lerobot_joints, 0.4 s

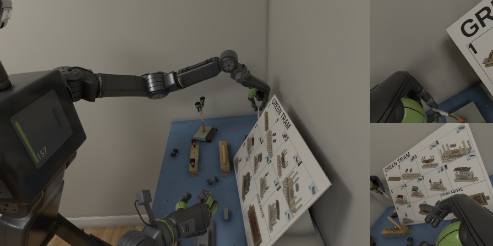R joints 39 46 -67 109 -141 12 -88, 462 -8 130, -5 94 -35, 100 5 0, 30, tips 15 24 124, 24 69 125, 6 69 126, -10 40 66, -21 39 59. L joints 62 39 -35 58 43 -70 11, 667 412 171, 0 1 -100, -99 -15 0, 0, tips 15 -35 124, 17 -53 125, 6 -44 69, -10 -41 61, -21 -40 55. Torso joints 461. Base. Camera 571 -480 635, -20 85 -49, 98 14 -14
{"right_j1.pos": 38.8, "right_j2.pos": 46.3, "right_j3.pos": -67.0, "right_j4.pos": 108.7, "right_j5.pos": -141.3, "right_j6.pos": 11.6, "right_j7.pos": -87.8, "right_grip.pos": 31, "right_thumb_x.pos": 15.0, "right_thumb_y.pos": 24.1, "right_thumb_z.pos": 124.0, "right_index_x.pos": 24.1, "right_index_y.pos": 68.9, "right_index_z.pos": 125.1, "right_middle_x.pos": 6.4, "right_middle_y.pos": 69.5, "right_middle_z.pos": 125.5, "right_ring_x.pos": -10.0, "right_ring_y.pos": 40.3, "right_ring_z.pos": 65.6, "right_little_x.pos": -21.3, "right_little_y.pos": 38.7, "right_little_z.pos": 59.1, "left_j1.pos": 62.4, "left_j2.pos": 38.5, "left_j3.pos": -34.8, "left_j4.pos": 58.2, "left_j5.pos": 42.9, "left_j6.pos": -70.2, "left_j7.pos": 11.4, "left_grip.pos": 0, "left_thumb_x.pos": 15.0, "left_thumb_y.pos": -34.6, "left_thumb_z.pos": 124.4, "left_index_x.pos": 16.5, "left_index_y.pos": -52.7, "left_index_z.pos": 124.8, "left_middle_x.pos": 6.5, "left_middle_y.pos": -44.1, "left_middle_z.pos": 68.6, "left_ring_x.pos": -9.5, "left_ring_y.pos": -41.4, "left_ring_z.pos": 61.2, "left_little_x.pos": -21.2, "left_little_y.pos": -40.1, "left_little_z.pos": 55.3, "t1.pos": 461.1, "forward.pos": 0.0, "left.pos": 0.0, "turn_left.pos": 0.0}

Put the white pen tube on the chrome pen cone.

{"right_j1.pos": 38.9, "right_j2.pos": 46.3, "right_j3.pos": -67.0, "right_j4.pos": 108.8, "right_j5.pos": -141.2, "right_j6.pos": 11.6, "right_j7.pos": -87.8, "right_grip.pos": 32, "right_thumb_x.pos": 15.0, "right_thumb_y.pos": 24.2, "right_thumb_z.pos": 124.0, "right_index_x.pos": 23.9, "right_index_y.pos": 68.5, "right_index_z.pos": 125.1, "right_middle_x.pos": 6.3, "right_middle_y.pos": 69.4, "right_middle_z.pos": 125.6, "right_ring_x.pos": -10.0, "right_ring_y.pos": 40.1, "right_ring_z.pos": 65.3, "right_little_x.pos": -20.9, "right_little_y.pos": 38.8, "right_little_z.pos": 59.1, "left_j1.pos": 59.6, "left_j2.pos": 38.4, "left_j3.pos": -36.7, "left_j4.pos": 56.8, "left_j5.pos": 43.4, "left_j6.pos": -65.2, "left_j7.pos": 12.1, "left_grip.pos": 0, "left_thumb_x.pos": 15.2, "left_thumb_y.pos": -37.3, "left_thumb_z.pos": 122.9, "left_index_x.pos": 16.9, "left_index_y.pos": -49.4, "left_index_z.pos": 123.7, "left_middle_x.pos": 6.5, "left_middle_y.pos": -44.0, "left_middle_z.pos": 68.5, "left_ring_x.pos": -9.6, "left_ring_y.pos": -41.5, "left_ring_z.pos": 61.0, "left_little_x.pos": -20.9, "left_little_y.pos": -40.1, "left_little_z.pos": 55.3, "t1.pos": 460.6, "forward.pos": 0.0, "left.pos": 0.0, "turn_left.pos": 0.0}
